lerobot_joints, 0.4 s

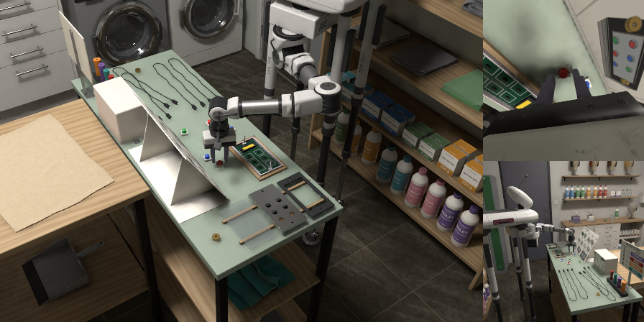R joints -60 97 93 114 84 84 77, 686 21 34, -1 -1 -100, 76 -65 0, 34. Torso joints 625. Base. Camera 1744 911 1287, -59 -44 -68, -61 79 2
{"j1.pos": -60.0, "j2.pos": 97.3, "j3.pos": 93.0, "j4.pos": 114.4, "j5.pos": 83.8, "j6.pos": 84.3, "j7.pos": 76.9, "grip.pos": 31, "t1.pos": 625.0, "forward.pos": 0.0, "left.pos": 0.0, "turn_left.pos": 0.0}

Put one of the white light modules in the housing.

{"j1.pos": -59.9, "j2.pos": 96.7, "j3.pos": 93.9, "j4.pos": 114.5, "j5.pos": 84.8, "j6.pos": 83.6, "j7.pos": 76.8, "grip.pos": 0, "t1.pos": 625.1, "forward.pos": 0.0, "left.pos": 0.1, "turn_left.pos": 0.0}
